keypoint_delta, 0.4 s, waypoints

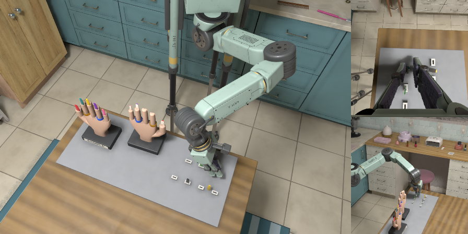R 145 866 392, 40 90 -15, -34 0 -94, 18. Camera 919, 1 82 57, 100 -1 0

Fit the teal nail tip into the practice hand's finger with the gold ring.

R500500500494500483506500517
